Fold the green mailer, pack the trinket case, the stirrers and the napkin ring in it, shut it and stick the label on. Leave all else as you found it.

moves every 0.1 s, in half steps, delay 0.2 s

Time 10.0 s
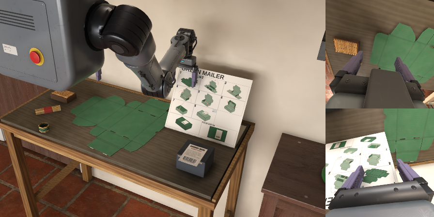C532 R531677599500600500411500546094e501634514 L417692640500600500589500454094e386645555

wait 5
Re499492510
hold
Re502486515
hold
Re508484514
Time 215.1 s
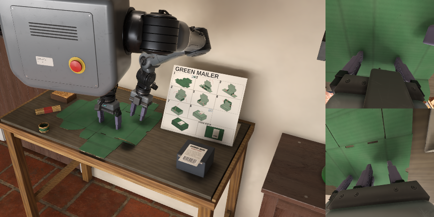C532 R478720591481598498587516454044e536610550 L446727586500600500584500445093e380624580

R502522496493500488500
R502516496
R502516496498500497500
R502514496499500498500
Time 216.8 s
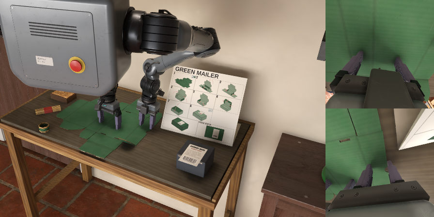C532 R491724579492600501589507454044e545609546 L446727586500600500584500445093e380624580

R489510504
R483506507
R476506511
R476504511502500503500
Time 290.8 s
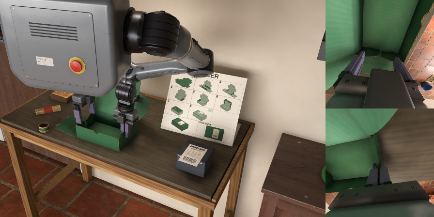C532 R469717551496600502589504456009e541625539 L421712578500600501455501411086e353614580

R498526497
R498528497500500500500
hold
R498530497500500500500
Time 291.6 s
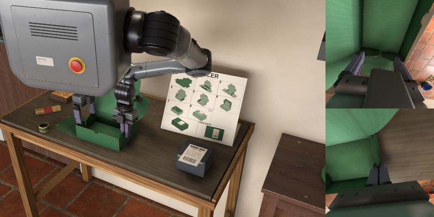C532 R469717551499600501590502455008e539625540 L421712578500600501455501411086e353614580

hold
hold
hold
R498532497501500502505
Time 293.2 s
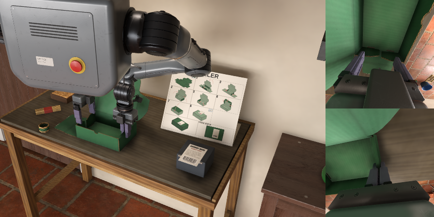C532 R469717551500600500590501456009e538626540 L421712578500600501455501411086e353614580

R500532496499500503507
hold
R501532495
R503532494500500500500
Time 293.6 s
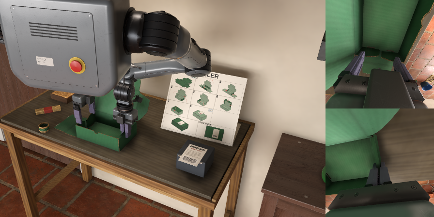C532 R469717551499600501590501456009e538626540 L421712578500600501455501411086e353614580

R505532493
R508534493
R509534492
hold
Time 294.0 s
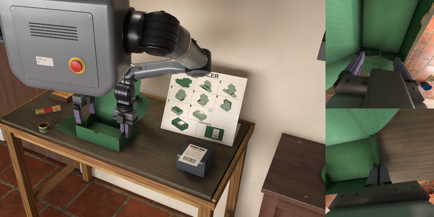C532 R469717551499600501590501456009e539626540 L421712578500600501455501411086e353614580

hold
hold
hold
hold
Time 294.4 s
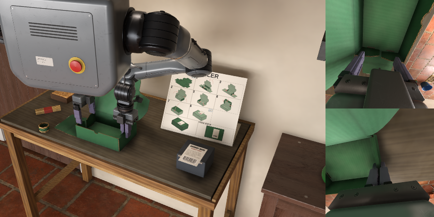C532 R469717551498600501590502456009e539626539 L421712578501600501455501411086e353614580

hold
R508536491
hold
R508538491
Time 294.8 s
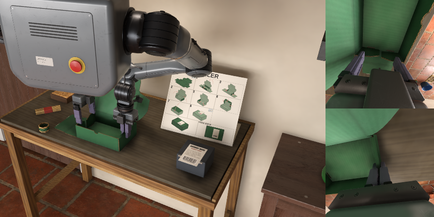C532 R469717551498600501590502456009e539626539 L421712578501600501455501411086e353614580

hold
R511540491
hold
hold
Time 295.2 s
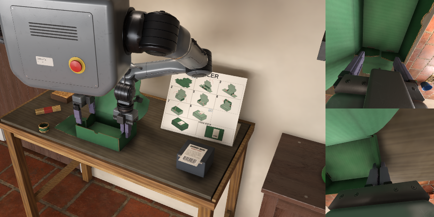C532 R469717551498600501590502456009e539626539 L421712578501600501455501411086e353614580

R508536491499500498507
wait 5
R508534491499500498504 L497516495498498501494
R507530492 L495506496498500501500
R505524493 L492492498498504501500
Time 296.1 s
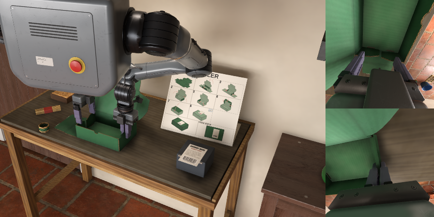C532 R469717551498600501590502456010e539626539 L421712578501600501455501411086e353614580

R503520494 L483478503498512501500
L468478513500528500494
R503518494 L453488518500546500500
L441498522500558500494
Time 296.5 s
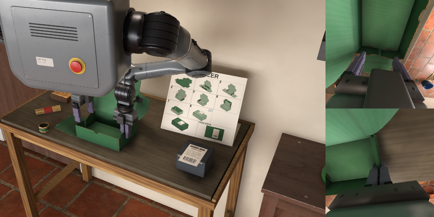C532 R469717551499600501590502456010e539626539 L419710578500600500451500413080e351613580

L436506525500562500500
L438514524500564500494
L439518523500566500500e464476486
L445524520500566500494
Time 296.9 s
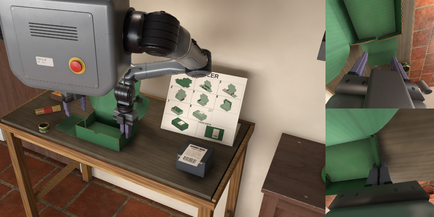C532 R469717551499600501590502456010e539626539 L407708583500600500421500439068e341607577

L446530519500564500500
L448532518500564500494
L447530521500566500500
L450530522500564500500
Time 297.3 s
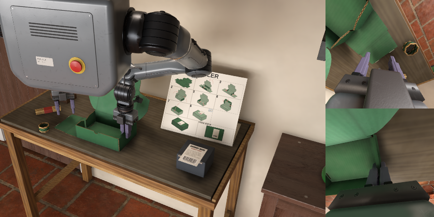C532 R469717551499600501590502456010e539626539 L395713588500600500401500484056e334603574

L451532519500558500500
L458534515500544500500
L466536513502530499500
L478534506500516500500
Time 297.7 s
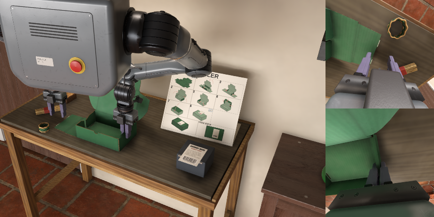C532 R469717551499600501590502456010e539626539 L383719593500600500405500531050e331602571

L489530501e509508504
L503522498e514506508
L509514492
L513506490
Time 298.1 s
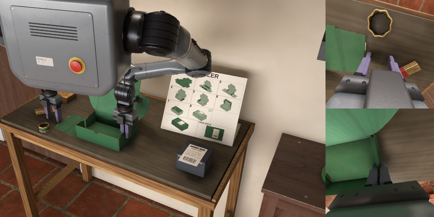C532 R469717551499600501590502456010e539626539 L378726595500600500411500545050e332604571

L516504488
L520504486
L515504489
L513504490
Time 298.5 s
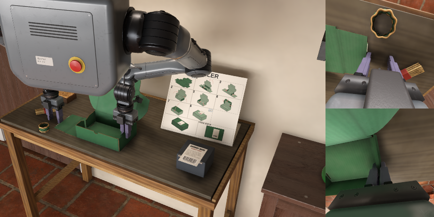C532 R469717551499600501590501456010e539626539 L380728594500600500410500544050e333604572

L513504490499500498500
hold
L513504490
hold
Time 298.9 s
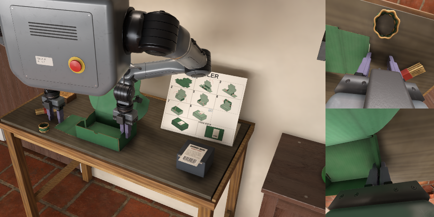C532 R469717551499600501590501456010e539626539 L381727594499600501410499544048e334605573

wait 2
L513502490
L512498489
L512494489
L513488490
L514482492
L517476490498500497500
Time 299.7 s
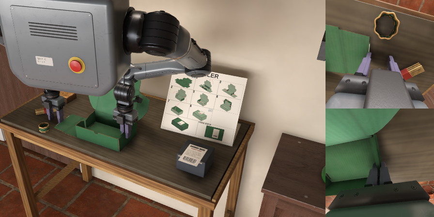C532 R469717551499600501590501456010e539626539 L381726594498600501410498544048e333604572

L519472489
L524470486
L528470484
L536472479
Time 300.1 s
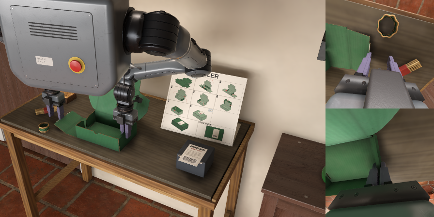C532 R469717551499600501590501456010e539626539 L382721593499600500410499544048e332602572

L544480477497500495500
L551496473495500487500
L550514471490498478500
L532524479485498474500
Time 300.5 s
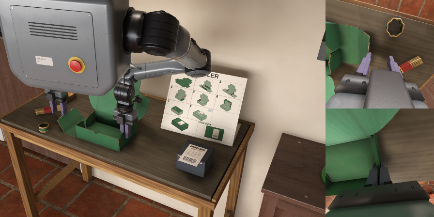C532 R469717551499600501590501456010e539626539 L389715590501600499410501544049e332600573

L515532489488500475500
L502536496499500494500
L491536500508500514500
L494534501512500525500
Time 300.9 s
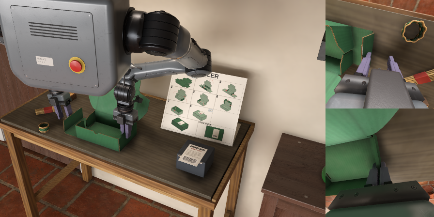C532 R469717551499600501590501456010e539626539 L395720587518598492412519543049e331603571

L497530499512500525500
L505520497509500516500e537512520
L508512493504500507500e524506514
L508506493e513506506
